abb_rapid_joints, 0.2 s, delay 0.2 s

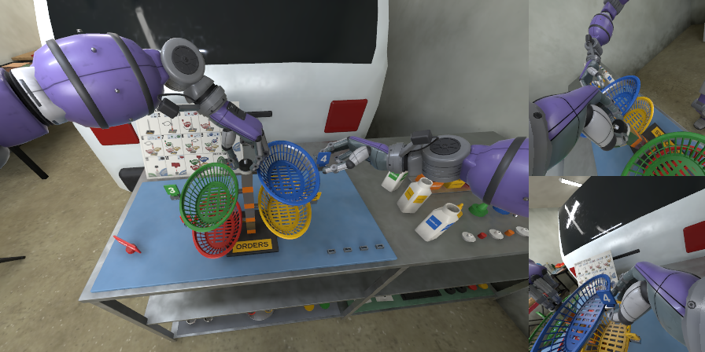R joints 96 76 -96 105 148 -19 -1, 497 -201 1068, 1 86 -50, 100 -1 1, 24, tips 15 27 125, 24 66 125, 6 66 125, -10 40 66. L joints 112 27 -92 81 122 -66 -52, 490 -4 1092, 0 1 -100, 17 98 1, 23, tips 17 -26 124, 24 -64 125, 6 -66 125, -10 -43 56. Torso joints 491. Base. Head -6 44. Camera 134 -9 1388, 72 -8 -69, -11 -99 0
T_ROB_R: MoveAbsJ [95.7,76.4,-96.1,105.2,147.7,-18.6,-1.4], vmax, fine, tool0;
T_ROB_R: g_MoveTo 23.8;
T_ROB_R: Set_thumb [14.6,27.2,124.8];
T_ROB_R: Set_index [24.1,65.9,125.1];
T_ROB_R: Set_middle [6.1,66.1,125.3];
T_ROB_R: Set_ring [-9.9,40.3,65.6];
T_ROB_L: MoveAbsJ [112.3,27.4,-92.0,81.4,121.7,-66.1,-51.9], vmax, fine, tool0;
T_ROB_L: g_MoveTo 23.4;
T_ROB_L: Set_thumb [17.5,-26.3,124.1];
T_ROB_L: Set_index [24.2,-63.7,125.1];
T_ROB_L: Set_middle [5.9,-65.7,125.3];
T_ROB_L: Set_ring [-9.9,-42.9,55.6];
Set_torso [490.7];
Set_base [0.0,0.0,0.0];
Set_head [-6.2,43.6];

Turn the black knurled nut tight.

T_ROB_R: MoveAbsJ [95.1,76.2,-95.8,104.8,148.3,-18.7,-2.0], vmax, fine, tool0;
T_ROB_R: g_MoveTo 23.5;
T_ROB_R: Set_thumb [14.6,27.3,124.8];
T_ROB_R: Set_middle [6.1,65.4,125.3];
T_ROB_R: Set_ring [-9.9,40.3,65.7];
T_ROB_L: MoveAbsJ [109.4,7.9,-87.9,48.6,125.9,-101.8,-101.1], vmax, fine, tool0;
T_ROB_L: g_MoveTo 8.8;
T_ROB_L: Set_thumb [12.6,-41.0,120.1];
T_ROB_L: Set_index [22.4,-54.1,122.1];
T_ROB_L: Set_middle [6.3,-57.4,122.0];
T_ROB_L: Set_ring [-9.8,-42.1,56.4];
Set_torso [491.6];
Set_base [0.0,-0.1,0.0];
Set_head [-6.3,43.5];
